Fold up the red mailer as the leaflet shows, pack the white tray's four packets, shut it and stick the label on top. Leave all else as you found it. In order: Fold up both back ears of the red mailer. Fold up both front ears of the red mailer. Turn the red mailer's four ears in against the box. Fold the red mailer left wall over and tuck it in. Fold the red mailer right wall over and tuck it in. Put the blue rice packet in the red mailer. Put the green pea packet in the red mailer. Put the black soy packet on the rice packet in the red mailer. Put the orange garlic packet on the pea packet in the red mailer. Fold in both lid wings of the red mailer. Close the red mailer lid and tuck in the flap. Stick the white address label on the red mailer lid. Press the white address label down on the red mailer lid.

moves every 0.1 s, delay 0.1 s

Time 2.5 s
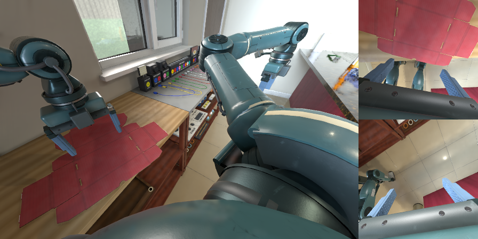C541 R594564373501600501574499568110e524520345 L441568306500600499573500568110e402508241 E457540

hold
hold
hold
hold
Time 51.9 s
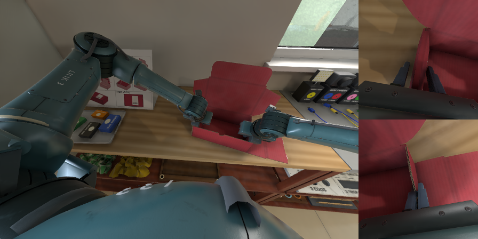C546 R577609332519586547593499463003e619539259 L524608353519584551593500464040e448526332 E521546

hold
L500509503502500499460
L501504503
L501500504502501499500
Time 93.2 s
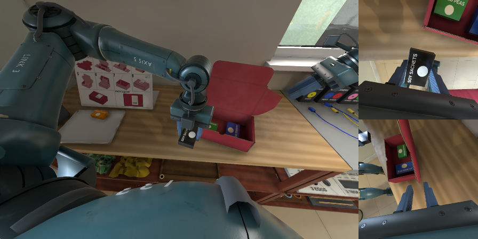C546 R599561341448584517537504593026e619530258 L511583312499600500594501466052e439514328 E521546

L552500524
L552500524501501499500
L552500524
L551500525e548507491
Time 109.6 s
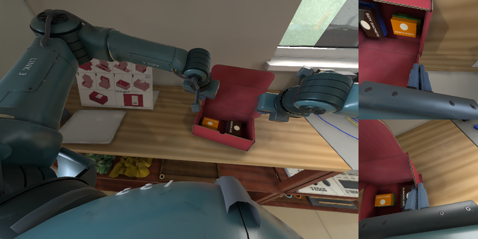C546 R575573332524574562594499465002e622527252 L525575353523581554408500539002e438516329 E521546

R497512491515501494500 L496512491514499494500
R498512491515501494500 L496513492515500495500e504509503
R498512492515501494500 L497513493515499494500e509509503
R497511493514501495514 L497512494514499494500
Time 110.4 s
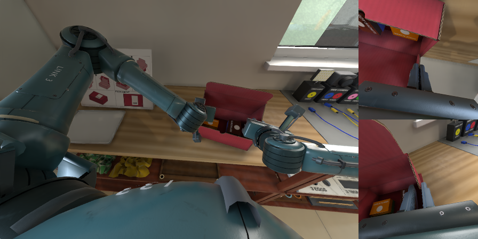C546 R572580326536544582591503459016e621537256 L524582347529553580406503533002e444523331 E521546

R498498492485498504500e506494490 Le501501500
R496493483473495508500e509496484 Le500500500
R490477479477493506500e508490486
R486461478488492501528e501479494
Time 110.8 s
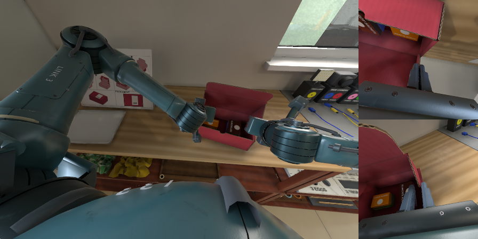C546 R572579323531562572592500461016e623536252 L524582347530552580406503533002e444523331 E521546

R483454478488482494500e502470491
R482454478483469488500e501464486
R480455486479461486500e496466493
R478456497478460486500
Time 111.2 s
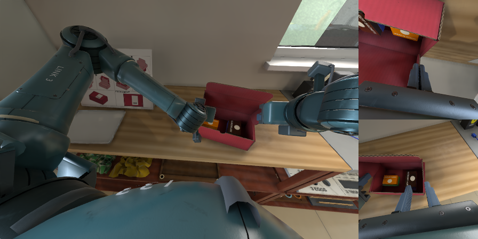C546 R565561313517576563599487489035e624524248 L524582347530552580406503533002e444523331 E521546

R477464516478460486500 L500501501499500500500
R477473532479459485500
R478480541479460486500
R480481542480462486500
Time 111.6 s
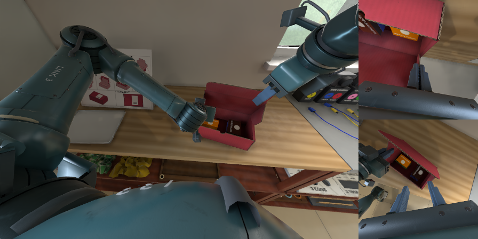C546 R555545319503591541582474552044e615514257 L524582347529553580406502533002e444523331 E521546

R482486543482466488500
R485494544486473490500
R493515538492484494500
R501537527
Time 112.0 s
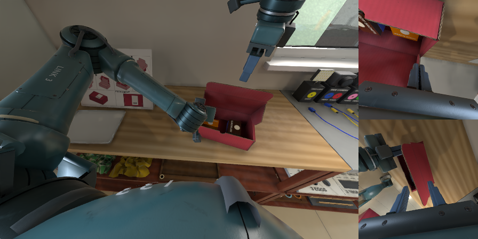C546 R547539336505599516542483589044e593509276 L524582347530553580406502533002e444523331 E521546

R505534515501499499500e502515505
R503515506e503504500
hold
hold
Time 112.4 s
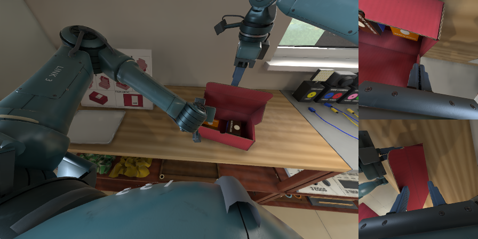C546 R547550344506599514536485592044e590514280 L524582347530553580406503533002e444523331 E521546

hold
hold
R501501501
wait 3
R500503497
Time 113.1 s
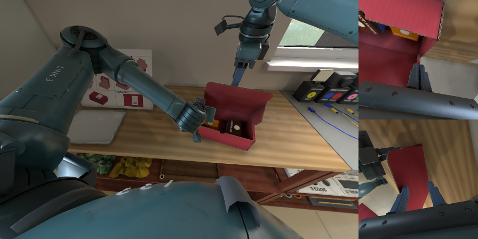C546 R547550344506599515537484592044e590514280 L524582347530553580406503533002e444523331 E521546

R499507494
R498512490
R497517489
R497522490
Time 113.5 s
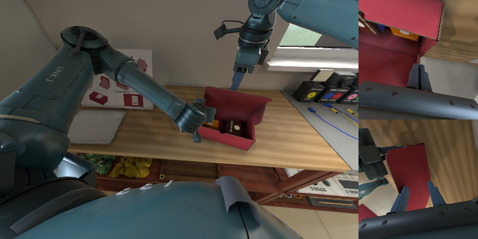C546 R546553341506599515537484592044e592515279 L524582347530552580406503533002e444523331 E521546

R498527493
R501530499
R503530504
R503526507501500500500
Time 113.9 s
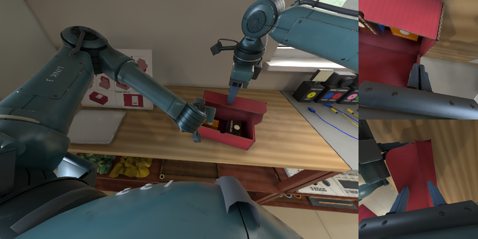C546 R545563339506599514537485592045e595520279 L524582347529552580406502533002e444523331 E521546

R503520507501500500515
R500507501494500502500
R498496494485500505500e489498506 L500501500499500500514
R496489491479500508500
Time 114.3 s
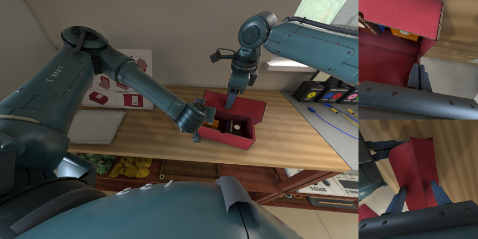C546 R546567340503600508537491592060e595523280 L524582347529552580406502533003e444523331 E521546

R496488492478500509500 L499501499496500501500
R497493495486499506500 L496507492485502507500
R498498497 L489512487474504513500
R498503495503500499500 L473506493469504514500
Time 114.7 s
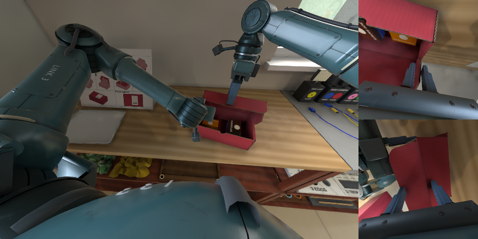C546 R545563337494598484536517592060e588523283 L522584345526565571406500535016e442522330 E521546

R497507492507500497500 L462497506470504512484
R497510491509500496500 L475495523481516509500e462493489
R498513490508500496500 L498494538492529505500e479496493
R498513491507500497500 L510498543497535504500
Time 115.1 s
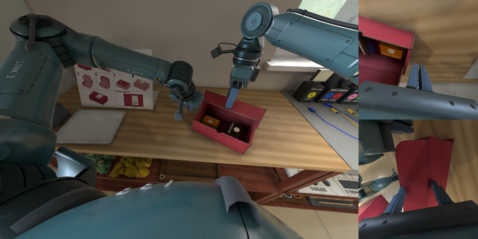C546 R544565334498600494537506593060e592523281 L512584350523588541414498552000e427518327 E521546

R499510493507500497500 L511501540498535503500
R498510494507500497500 L511501538499536503500
R498510494507500497500 L513501537499537504500
R498509494507499497500 L516502536499537504500
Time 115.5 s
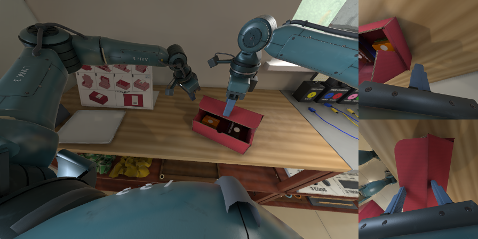C546 R543569331502600506537494593060e597524279 L517584367535591522452497588000e427522328 E521546

R499507496505499498500 L527507525499539504500
R500503498 L539511511500542504500
L546516497500541504500
L545520489499537503500
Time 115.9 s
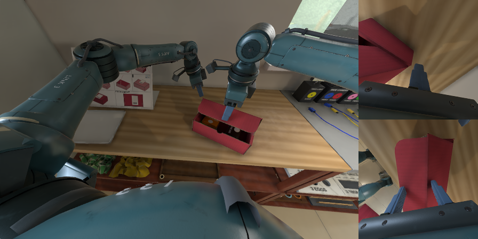C546 R542571329505599512536487592060e599524277 L530587375536593498509499600000e446530332 E521546

L543523483500524502500
L540523482501509501500
L527515488
L511506496
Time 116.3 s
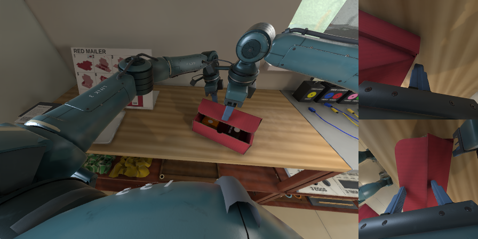C546 R542571329505599512536488592060e599524277 L548597368531594487537500593000e470538329 E521546

hold
hold
L500500501
R500501500500501500496 L500500500500501499500
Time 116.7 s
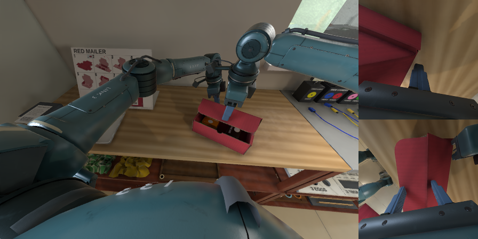C546 R542571329505599511536488592060e599524277 L549597368531594488537500593000e473539328 E521546

R498504502505509497500e497495501 L503500494499508493500
R496508505512518494491e493492503 L507500487498515486500
R498510508515515492500e493493503 L506500489498513488500
R503511511515506492495
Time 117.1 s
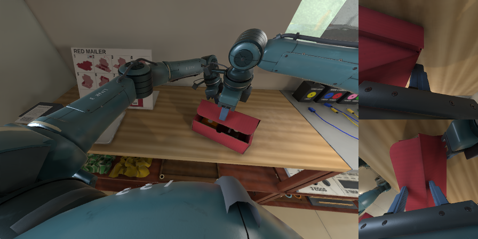C546 R541573331513597521549475583051e597523278 L551597364541589481549496587000e469541329 E521546

R507512513515501491500
R508515513516500491500
R504516507516500490500
R500517500515500490500
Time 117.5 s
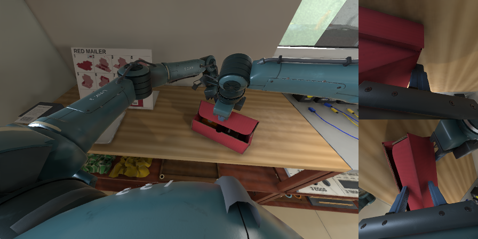C546 R543578335526587541547451574046e596522279 L551597364542588480551495586000e468542330 E521546

R498517496514500492500
R498516496512500493500
R498514497509500494500
R498512497506500496500
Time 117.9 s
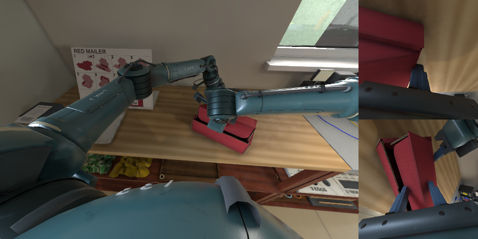C546 R542585333536574557540433563047e593524281 L551597364542588480551495586000e468542329 E521546

R499508498
hold
R500501500500499500500 L500500499
R500501500
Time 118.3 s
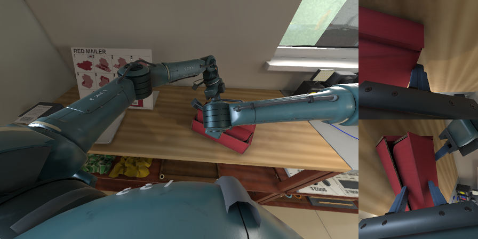C546 R542587332538571560538429560048e591526282 L551597364542588480551495586000e468542329 E521546

hold
R500501500499500500500
R498505495486500508500
R494509489469500518500 L500500500
R493512488459500525500 L493493510500500500500
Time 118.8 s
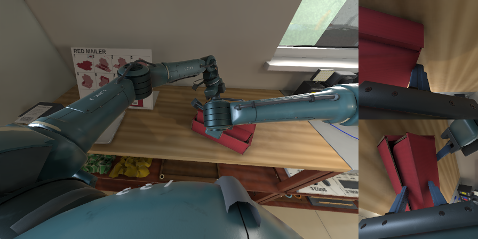C546 R542588332535576555541435565047e592526282 L551597364542588480551495586000e468542329 E521546

R494513491458499527500e512520495 L483484523
R496511495470499520500 L473476529
R498510498484500511500 L465473526500500500532
R499507499494500504500 L461480514502499500500
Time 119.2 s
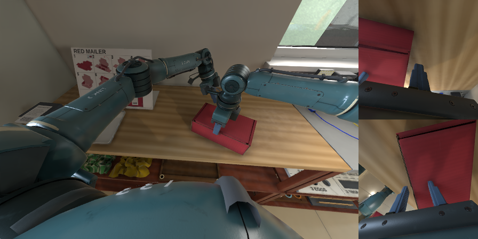C546 R539592328504600506553493584046e597533279 L545591371542588479551495586000e468540330 E521546

L461491500504498500500
R499501500 L460499492504497501500
R499492500 L455500489505496501500
R499481500 L449499488506496501500
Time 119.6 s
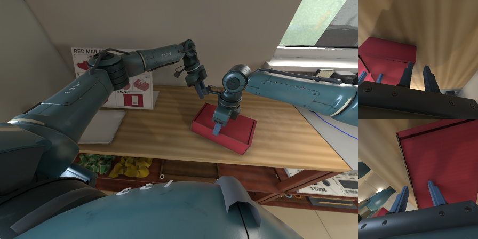C546 R539594328501600501553499584046e597535280 L528586373542589485549492587030e448536332 E521546

R500474500500500500503 L446499486506496501500
R501475500499500500503 L447499486506496502500
R501485500 L447499486506496502500
R500494500 L446499487507496501500
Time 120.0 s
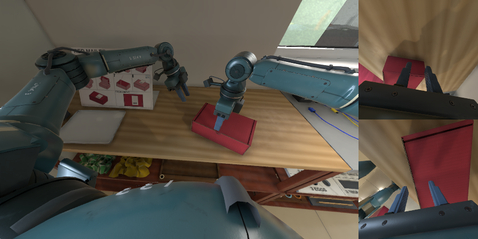C546 R539585328500600500553500585049e597531280 L505586368542591497543484589032e420534327 E521546

L446499487507496501500
L447499487506496501500
L446499488506496502500
L446499488506496502500
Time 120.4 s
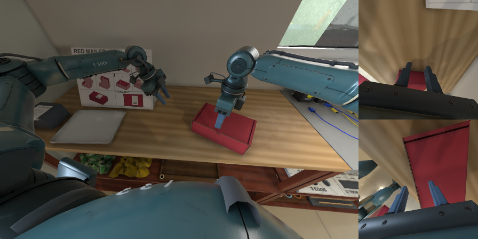C546 R539583328500600500553500585049e597530280 L482585363540591509537475589032e398535314 E521546

L446498487506496501500
L446499487506495501500
L446499487506495502500
L446499488507496502500
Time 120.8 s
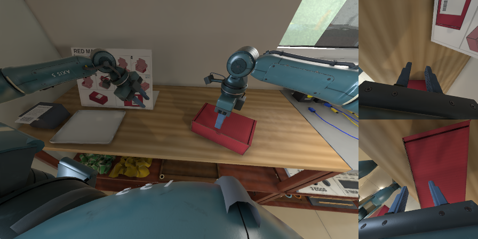C546 R539583328500600500553500585049e597530280 L459584357538590521532467589032e382537296 E521546

L446498488507496502500
Re500499500 L446498488506495501500e483510448
L446498488506495501500e488512449
L446499487507496501500e492511448
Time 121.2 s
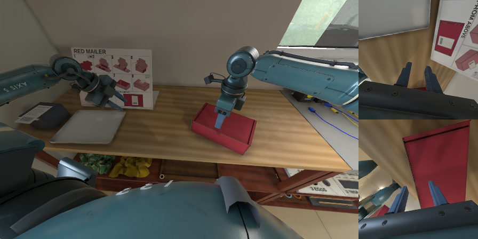C546 R539583328500600500553500585049e596530280 L435583352534588532527458587032e372539274 E521546

L446499487507496502500e496509451
L446498488506495502500e499508455
L445498488506495501500e502508458
L445498488506496501500e504509461
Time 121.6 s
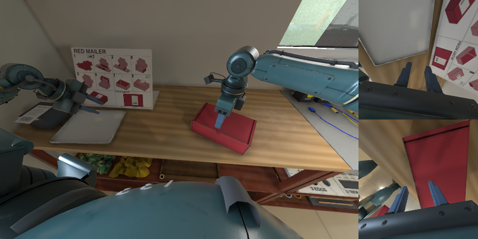C546 R539583328500600500553500585049e597530280 L412582347530585543522450584032e370544252 E521546

L446498488507496501500e506511467
L446498488507495502500e507511471
L446498487506495502500e507510476
L445498487506495501500e507510480
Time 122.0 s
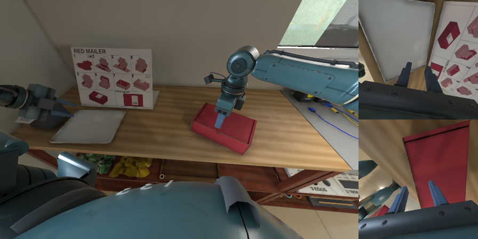C546 R539583328500600500553500585049e596530280 L388581341526580554517442579032e373548237 E521546

L446498487507496501500e506510486
L446498488507496502500e505510490
L446498488507495502500e504510494
L445498487507495501500e503509497
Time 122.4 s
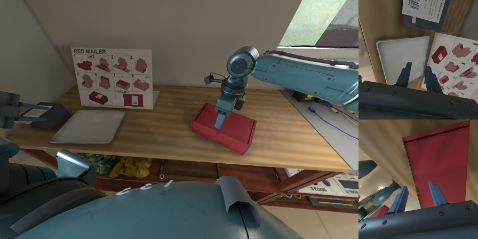C546 R539583328500600500553500585049e597530280 L365580336521575563514434574032e375553230 E521546

L445498487507495501500e501508502
L449502489506495502500e500508505
L463518497506495502500e502514506
L478533504506496501500
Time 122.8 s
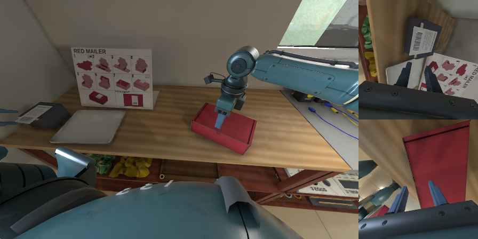C546 R539583328500600500553500585049e597530280 L341580330515569571510427568032e376556231 E521546

L490527505504497501500
hold
hold
hold
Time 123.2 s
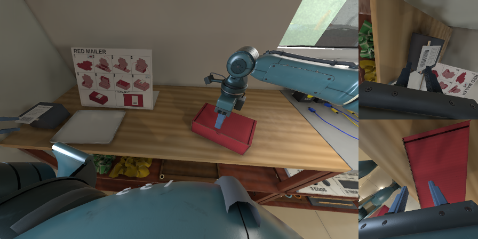C546 R539583328500600500553500585049e597530280 L335589332511564576508423564032e378562232 E521546

L500501500
hold
R499500500
R499500499
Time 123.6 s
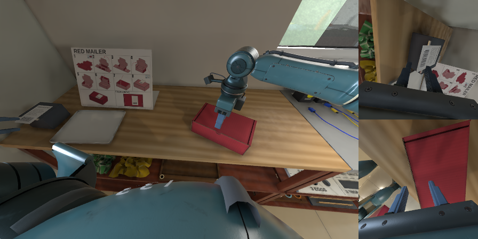C546 R539583328500600500553500585049e596530280 L335590332511564576508423564032e377562232 E521546

hold
hold
hold
R523498497502500503479 L500507511
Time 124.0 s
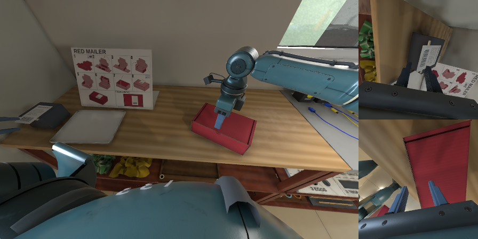C546 R539583327500600500553500585049e596530280 L336589332511564576508423564032e377562232 E521546

R545496494504500505500 L501512521
R556495493504500506500 L503508524500499500500
R555495493503500506500e538504462 L502501520500499500468
R555495492503500506500e534501460 L500495512
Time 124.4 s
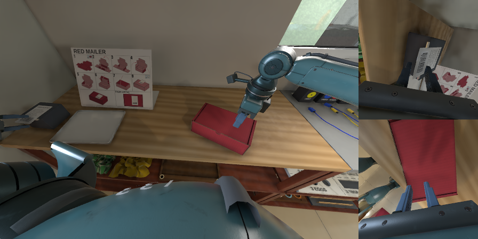C546 R557581325493600504553500585028e609532269 L336593340510564576507423564031e376562237 E521546

R554495492504500505500 L500491503
R555495492504501505500 L500493497
R550495493504501505500 L500496497
R532497496502500503500 L499499496
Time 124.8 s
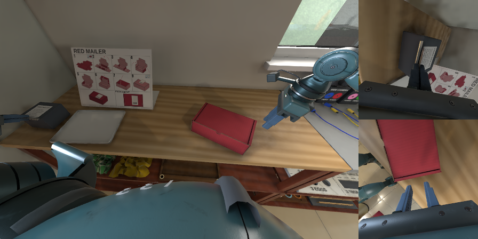C546 R580579322485598510554500584028e623533252 L336590341510564576507423564000e375561239 E521546

L499499495
R500500500 L499499495
R499501501500500500500 L500499497
hold
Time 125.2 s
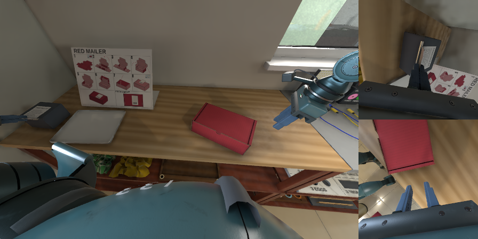C546 R586579321483598511554500584028e626534247 L336589340510564576507423564000e375561238 E521546

R500500500
hold
hold
L500491501
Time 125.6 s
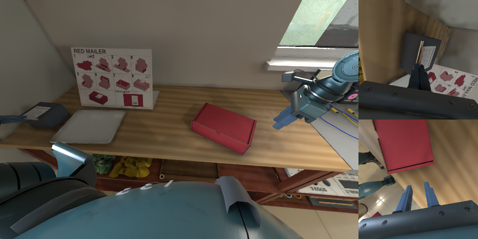C546 R586579321482598511554500584028e625534247 L336589339510564576507423564000e375561237 E521546

L500481503
L501467509e495488508
L503455515e493484514
L510451517e494484513
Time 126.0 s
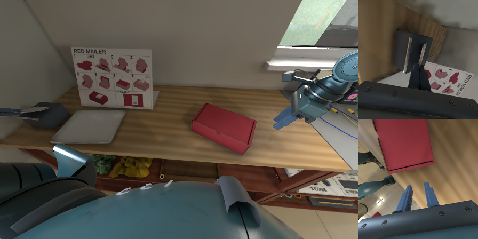C546 R586579321483598511554500584028e626534247 L336579342510564576507423564000e374558239 E521546

L520456515
L535472509500502500500
L548487503500504500500
L554497498500504500500e504503482
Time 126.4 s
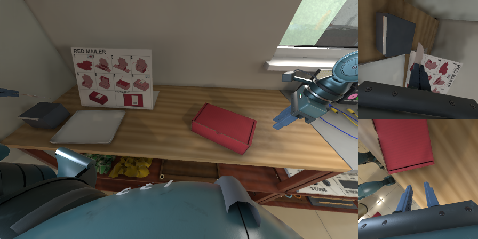C546 R586579321483598511554500584028e625534247 L348563347512565575508424564000e372551242 E521546

L555501497500504500500e505506483
L556503497500504500500e504503487
L555503497500505500500e503500489
L555503497500505500500e502499492
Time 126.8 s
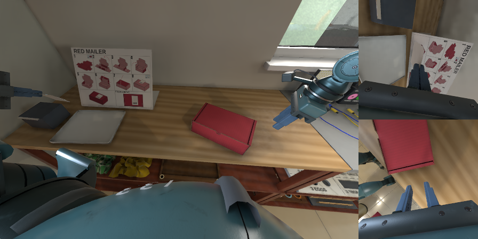C546 R586579321483598511554500584028e625534247 L371564346515565575513424564000e374552235 E521546

L555502497500504499500e501498496
L556502497500504499500e500498499
L555502497499505500500e498496503
L555502497499505500500e497495508
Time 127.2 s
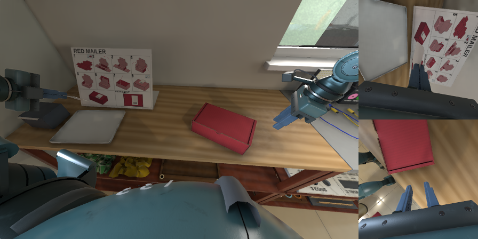C546 R586579321483598511554500584028e625534247 L395565345520565573516424563000e374552232 E521546

L555502497500504500500e496495511
L555502497500504500500e495495517
L555502497499505499500e494494523
L555502497496508498500e493491531
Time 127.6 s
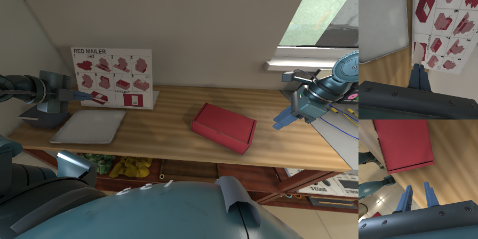C546 R586579321483598511554500584028e625534247 L419566343524566572520424562000e373549238 E521546

L555503496492511497500e494488541
L555503496489512497500e496487550
L555502497489510498500e499488556
L555502497490508500500
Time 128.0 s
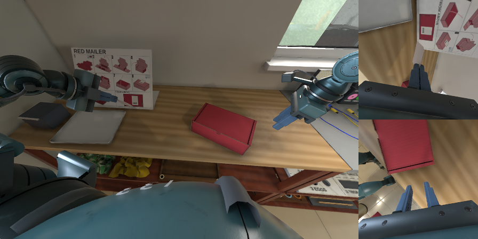C546 R586579321483598511554500584028e626534247 L443567342536572559527432568000e370545255 E521546

L555502497492506502500
L555502497494504504500
L555501497497502505500
L555502496500500505500
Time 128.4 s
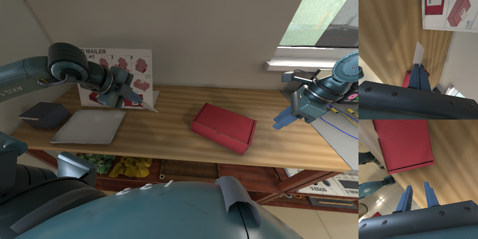C546 R586579321483598511554500584028e626534247 L466568340537580547535441572000e375537283 E521546

L556502496503499504500
L556502497507499502500e550484557
L555502497510500499500
L555501496513502495500
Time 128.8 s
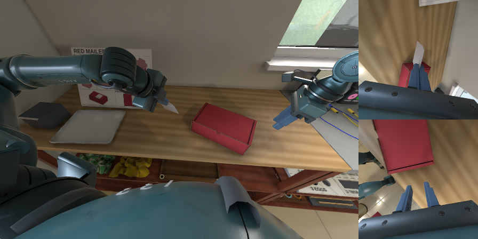C546 R586579321483598511554500584028e625534247 L490569339532578553538438569000e394531311 E521546

L555502496513503493500
L555502496508504495500
L555502497503504498500e556497523
L555502497e558495518
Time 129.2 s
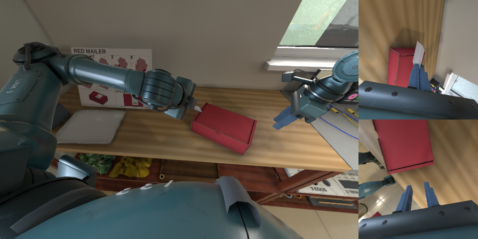C546 R586579321483598511554500584028e626534247 L514569337540567562535426557000e417530326 E521546

L554502497e558497513
L554502496
L554502496
L554502497
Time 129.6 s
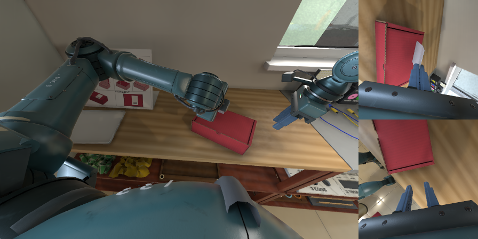C546 R586579321483598511554500584028e625534247 L538570336541567562536426557000e443529332 E521546

L550502498
L531501498
L511500499
hold
